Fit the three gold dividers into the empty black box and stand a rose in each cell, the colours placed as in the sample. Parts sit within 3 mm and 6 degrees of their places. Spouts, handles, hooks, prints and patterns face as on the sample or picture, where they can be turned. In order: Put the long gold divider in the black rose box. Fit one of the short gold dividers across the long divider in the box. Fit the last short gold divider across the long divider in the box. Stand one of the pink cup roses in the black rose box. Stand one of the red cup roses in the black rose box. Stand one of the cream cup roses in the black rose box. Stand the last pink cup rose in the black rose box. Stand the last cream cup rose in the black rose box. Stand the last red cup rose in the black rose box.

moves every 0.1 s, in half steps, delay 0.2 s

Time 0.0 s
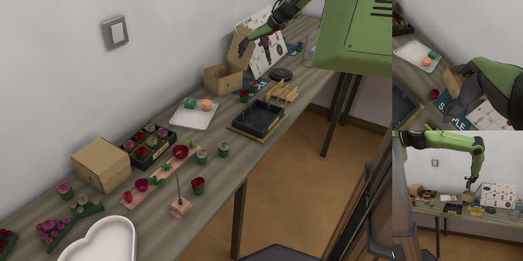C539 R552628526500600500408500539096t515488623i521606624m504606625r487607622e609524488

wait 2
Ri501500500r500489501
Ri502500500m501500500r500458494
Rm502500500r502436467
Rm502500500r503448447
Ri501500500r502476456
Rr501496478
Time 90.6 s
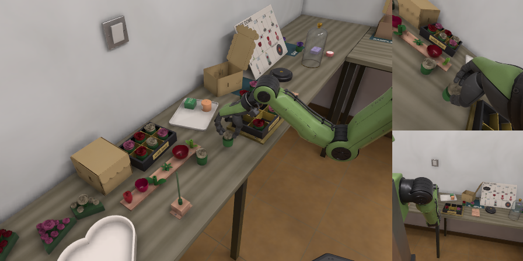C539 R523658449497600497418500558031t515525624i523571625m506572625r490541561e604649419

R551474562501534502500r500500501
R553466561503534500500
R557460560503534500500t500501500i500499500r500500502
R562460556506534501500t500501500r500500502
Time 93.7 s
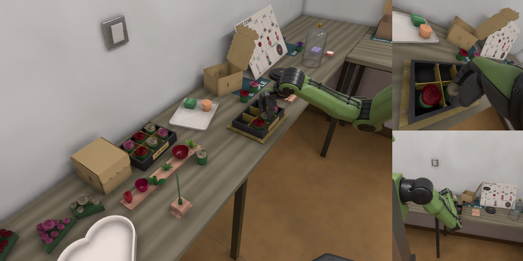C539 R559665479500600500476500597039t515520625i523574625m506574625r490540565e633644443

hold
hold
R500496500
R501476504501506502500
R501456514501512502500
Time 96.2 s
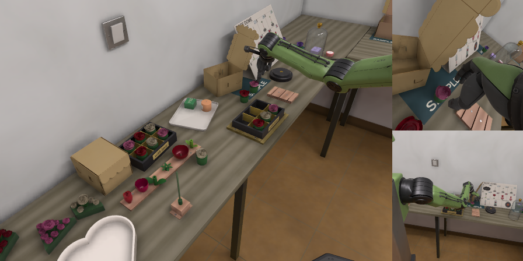C539 R562661542490599504530499595049t515515625i523579625m506579625r490540566e612619464

R488518501500494503500
R497506500
R500500500
hold
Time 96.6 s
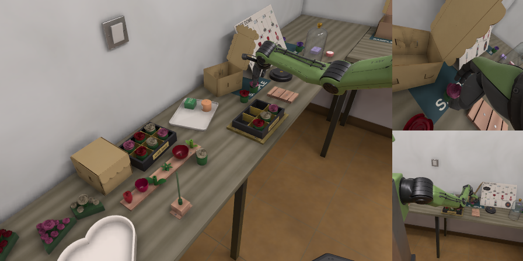C539 R559667543488599504525499597049t515515625i523579625m506579625r490540566e610620463

hold
hold
Rt500507500i500495500m500495500
hold
Rm500495500
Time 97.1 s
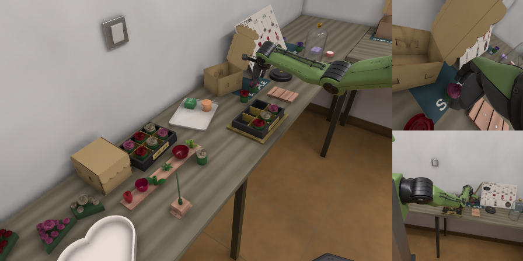C539 R558667543488599504525499597047t515516625i523578625m506578625r490540566e610619463

Rt500501499i501500500m500499500
Rt501505499i500498500m500498500r500500499
Rt501506499m500497500r500500497
R508494494502502499500i499497500
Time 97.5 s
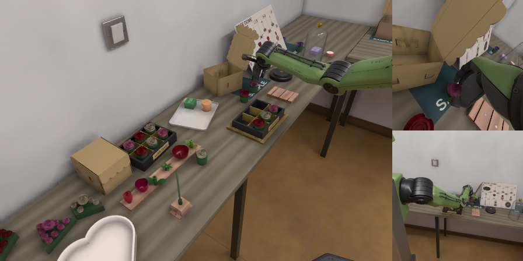C539 R559667543488599504525499597038t515521624i524574625m506575625r490540566e610619463

R524480485504506495500t500504499m500497499r500500497
R525468464504502489500t500504499i500497499r500500497
R511456437503492488500i500498500
R493452418503484488500r500501498
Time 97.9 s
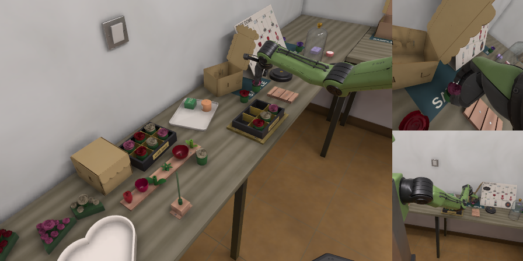C539 R562663539492599506526496596032t515525624i523572625m506572625r490540562e616622463

R479452411501480492500t500502500
R467460410499478496500
R459470408497476500500t500501500m500499500
R453482407494476502500t500501500r500500501
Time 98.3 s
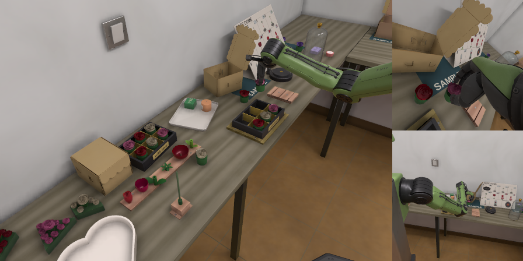C539 R559653521497600508512493599031t515526624i523571625m506572625r490541560e621628459

R451492404492474503500r500500502
R451492404494474505500t500500501
R454490405495474506500r500500502
R457486405495472506500r500499502
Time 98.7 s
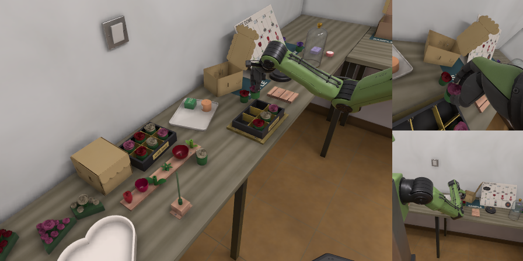C539 R549650500494600503493496600032t515525624i523571625m506572625r490541561e618634453

R459484405495472506500
R466494421496474505500t500502499
R475514446497478502500r500500501
R484522469498486501500
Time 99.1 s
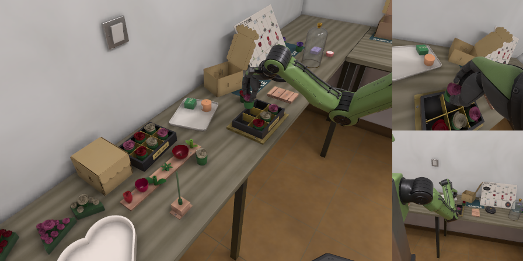C539 R541647481489599499473498596032t515524625i523571625m506572625r490540563e614640444

Rr500500501
R498502497500498500500
hold
hold
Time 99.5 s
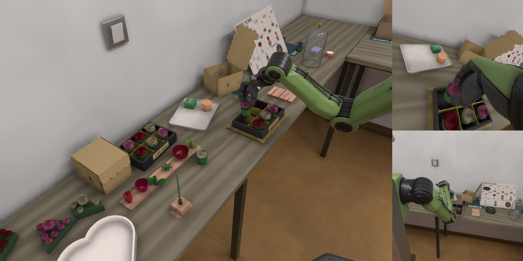C539 R539650477489599497467499594032t515524624i523571625m506572625r490540564e615642441

R500518500
R499538498498498501500
R499550498497496500500
R498554501
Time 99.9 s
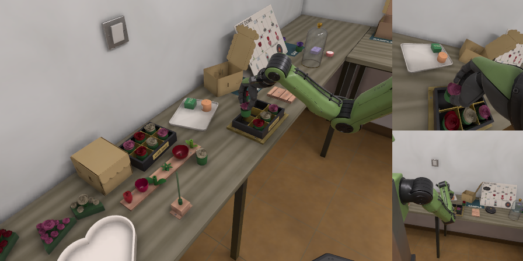C539 R539654477489599497466499594032t515524624i523571625m506572625r490540564e616643440

R498546501498498501500
R500534500
R502518499500498500500
hold
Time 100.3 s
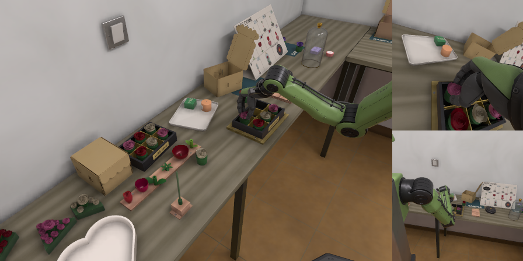C539 R539664477489599495464500593032t515524624i523571625m506572625r490540564e619645438

hold
Rr500500501
R500500500t500501500m500499500
Rt500499500i500501500m500501500
Rt500494500i500505500m500505500
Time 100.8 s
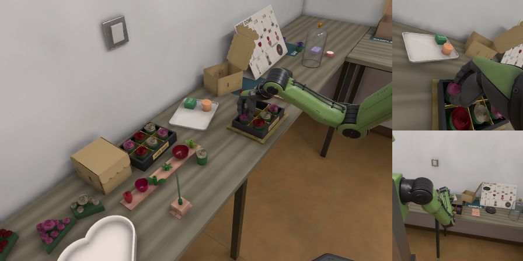C539 R539665477489599495464500593032t515524624i523571625m506572625r490540565e620646437

Rt500491500i500508500m500507500r500500501
Rt500492500
hold
hold
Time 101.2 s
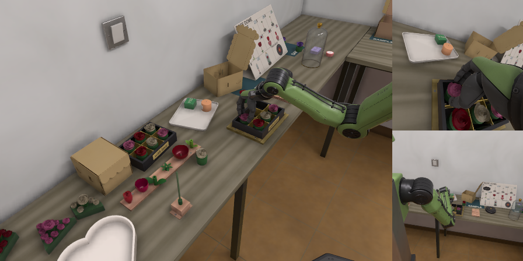C539 R539665477489599495464500593047t515516624i523578625m506578625r490540566e620646437

hold
R499496498500498500500
R496474495506492498500
R490452490509484496500
R474454475506474495500
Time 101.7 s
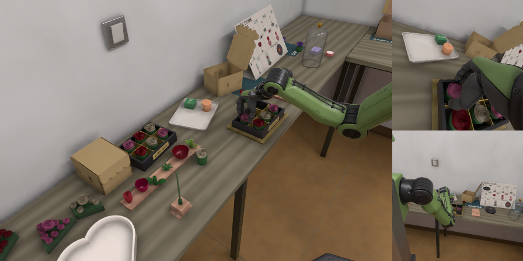C539 R539664477489599496462500593049t515514624i523579625m506579625r490540566e619645438

R453470457505468496500
R445482449500466497500
R439488445500466497500
R439492441502466499500
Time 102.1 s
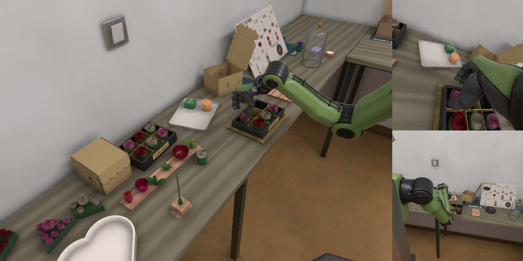C539 R532655470492600499444497583049t515514624i523579625m506579625r490540566e610645433

R437494439500466500500
R439496438502466499500
R439494435502466499500
R441496434502466499500
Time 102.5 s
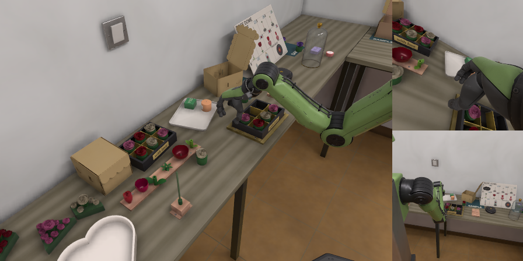C539 R519654458495600497425498566049t515514624i523579625m506579625r490540566e599644424

R441498434502466499500
R444500435503466498500
R447506435503466498500
R453520440503470498500
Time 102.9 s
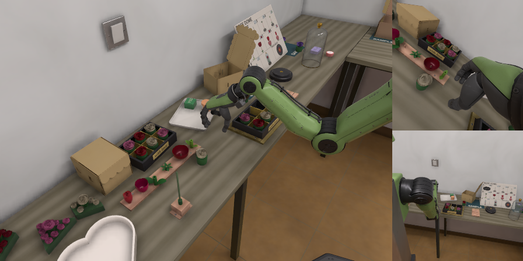C539 R506653444497600498410498543049t515514624i523579625m506579625r490540566e588642415

R463528450503474498500
R480518470502484499500
hold
R499500498500500500500
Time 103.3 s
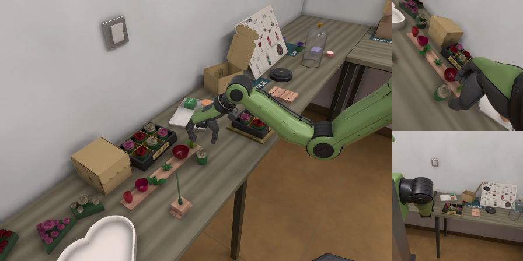C539 R497657432500600500403500523049t515514624i523579625m506579625r490540566e583640408

R500500500
R500504500
R499520496500500500500
R498536491499498498500
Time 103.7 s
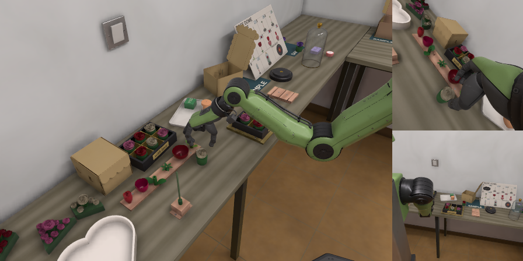C539 R496658432500600500402500522049t515514624i523579625m506579625r490540566e583640408

R498540491
R499536496
R500522500
hold
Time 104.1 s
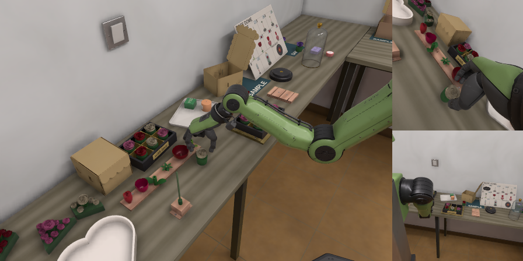C539 R496665430500600500402501521049t515514624i523579625m506579625r490540566e585641406

R500500500
hold
Rt500505500i500496500m500496500
Rt500506500i500495500m500495500
Rt500506500
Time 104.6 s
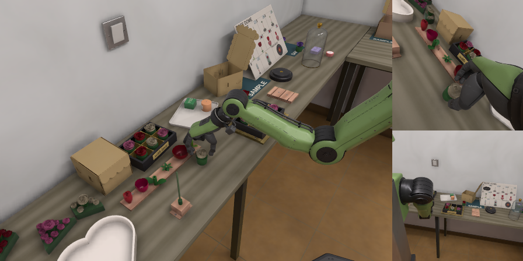C539 R496667430500600500402500521048t515515624i523578625m506578625r490540566e586641406

Rt500501500m500499500
Rt500504500i500498500m500498500r500500499
Rt500505499i500497499r500500497
R502496499498502501500t500506499m500497500
R507476502497508502500t500505499i500497500r500500497
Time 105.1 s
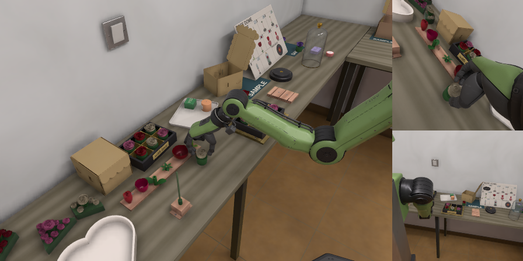C539 R496667430500600500402500521038t515521624i523574625m506574625r490540566e586641406

R517456510494514502500m500498499r500500497
R533446530493522500500i500497500m500498499
R548448551494528499500t500503500r500501497
R554460569497532500500m500498500
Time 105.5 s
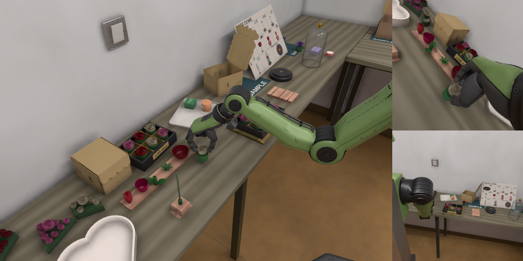C539 R499660432499600496404500529032t515524624i523572625m506572625r490540562e587642409

R554472582499534498500
R552480586502536499500
R553484585502536499500t500501500r500500501
R555490581502536496500r500500502
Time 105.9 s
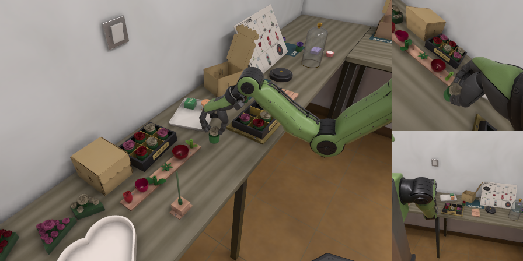C539 R510652448498600495415501552031t515525624i524571625m506570625r490541559e592642420

R556492578502536496500t501500500i500499500
R553486575503536498500r500500502
R554480572503534498500r500499502
R557480570503534498500t500501500m500500501r500499502
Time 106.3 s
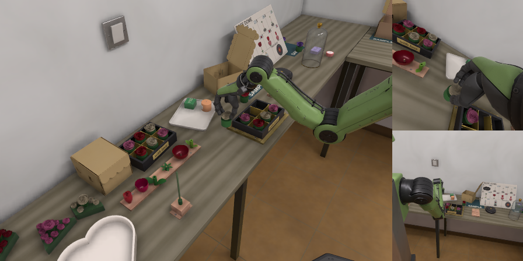C539 R522650465498600496432502573031t515524624i524571625m506570625r490541561e600641433

R560482567504536499500
R563488565503536498500t499501500r500500502
R564492562503536498500
R564494559505534496500
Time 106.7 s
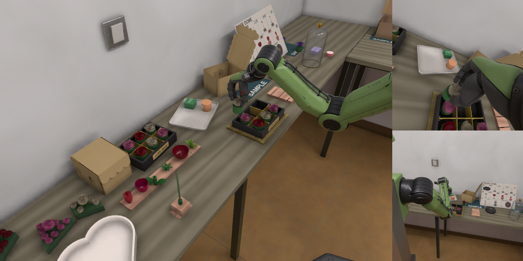C539 R535646480498600499454500589033t516523624i524571625m506571626r490540563e607638444

R565498557505534496500
R562502553503536498500
R559508549503536498500
R545522537500530500500
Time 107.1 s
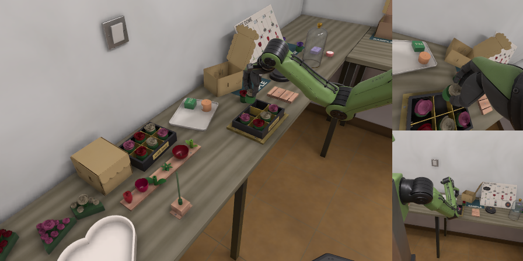C539 R548645493501600502480498598033t515523624i524571625m506571626r490540565e616634452

R528532521498524501500
R514522509498514501500
R505506504
hold
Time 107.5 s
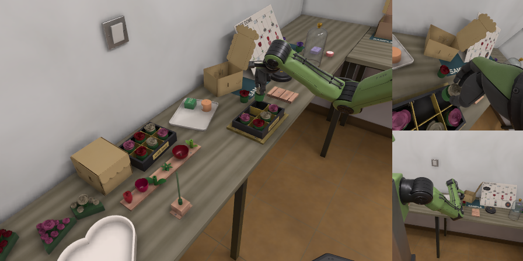C539 R557650500501600501501499600033t515523624i524571625m506571626r490540565e621634454

hold
R504518499
R507540500
R504552499499498498500
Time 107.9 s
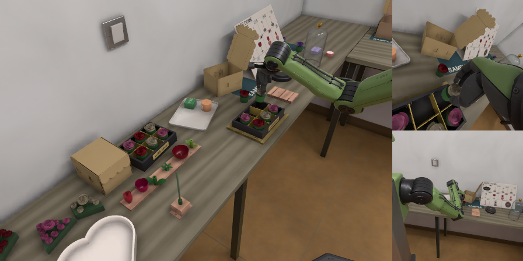C539 R557652500501600502501498600033t515523624i524571625m506571626r490540565e622634454

R502552499498496501500
R500544500
R500534500498498501500
R499518498
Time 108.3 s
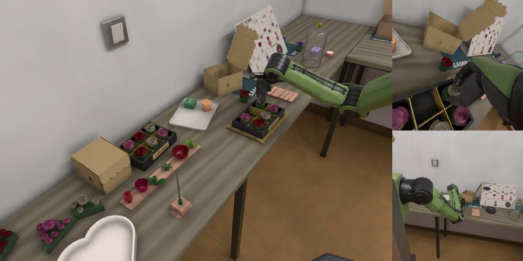C539 R558663500500600501500499600033t515523624i524571625m506571626r490540565e625637451

hold
hold
hold
Rt500499500i500501500m500502500r500500501
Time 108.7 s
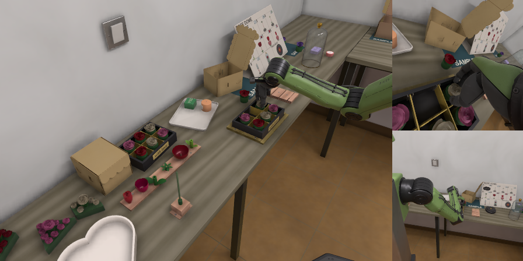C539 R558665500500600500499500600033t515523624i524571625m506571626r490540565e626638450

Rt500495500i500505500m500506500
R500500500t500492500i500508500m500508500r500500501
Rt500492500i500507500
Rt500495500i500504500
hold
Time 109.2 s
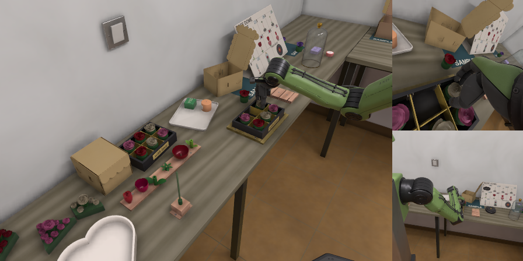C539 R558665500500600500499500600047t515516625i524578625m506578626r490540566e626638450

hold
R500496500
R498476501500498497500
R493456510502496496500
R476456535
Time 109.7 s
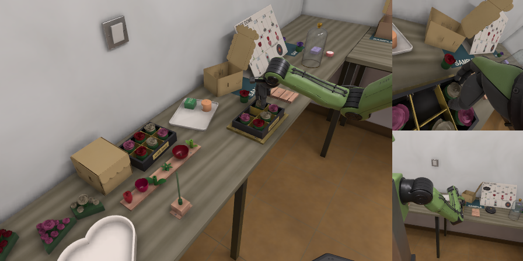C539 R558663500501600500498500600050t514514625i524579625m506579626r490540566e625637451

R463470560502496499500
R456488575500492500500
R459500578501492502500
R465506571500494503500
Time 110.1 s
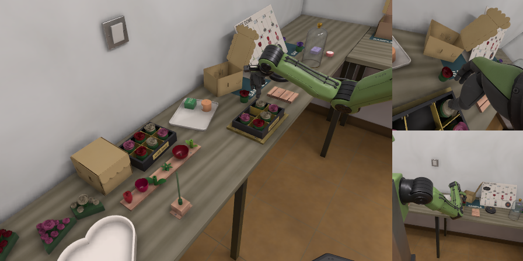C539 R551656511502600501494499600050t514514625i524579625m506579626r490540566e615631455

R473508558500494503500
R487506532
R497502510
hold
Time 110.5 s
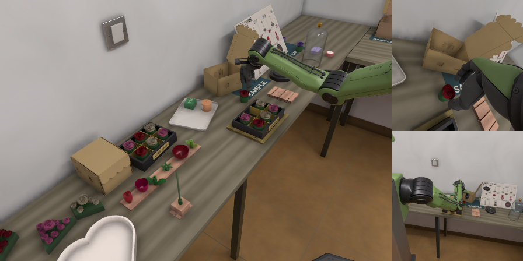C539 R545658524501600500490500600050t514514625i524579625m506579626r490540566e607625457

hold
R500520500501498502500
R497540500
R497544500498498501500
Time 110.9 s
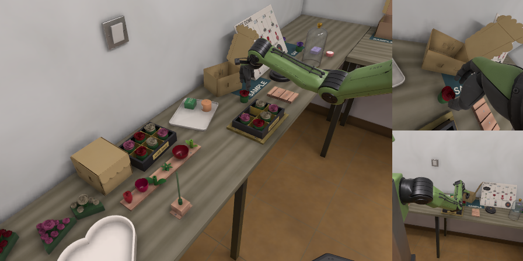C539 R545659524500600501490499599050t514514625i524579625m506579626r490540566e608626457

R500534500500498500500
R502520499
hold
R500500500500500500500
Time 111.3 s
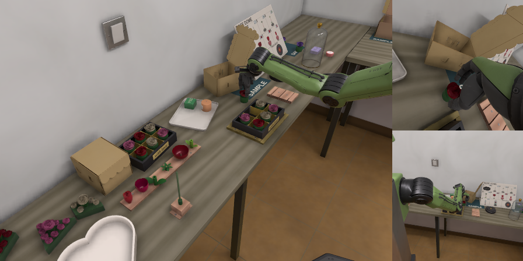C539 R545667524500600500488500599050t514514625i524579625m506579626r490540566e608627456

hold
Rt501506500i500496500m500495500
Ri500495500m500494500
Rt500506500i500495500m500494500
Rt500504500i500495500
Rt500504499i500499500m500497499
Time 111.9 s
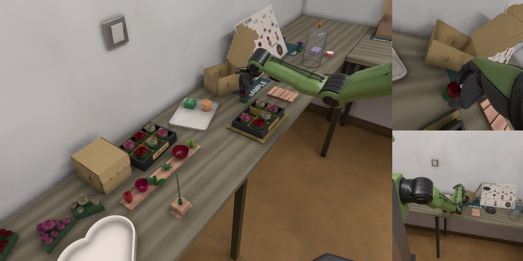C539 R545667524500600500488500599041t515519625i524575625m506574626r490540566e608627456

Rt500506499i500498500m500496499r500500497
R499496498t500506499i500498500m500496499
R499478488503498500500r500500497
R499456476506496501500m500497499r500500497
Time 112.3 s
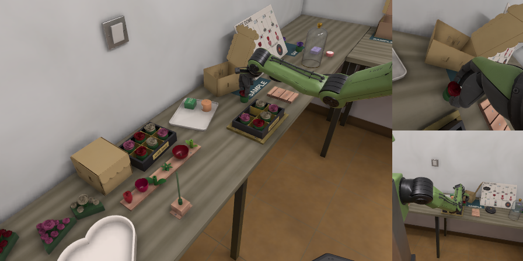C539 R545667524500600500488500599034t515523624i524573625m506571625r490540564e608627456

R497444452504494499500i500498500
R496442431502492499500t500501500i500499500m500498500r500501498
R497444415500492500500r500501500
R502452409499490498500r500500501
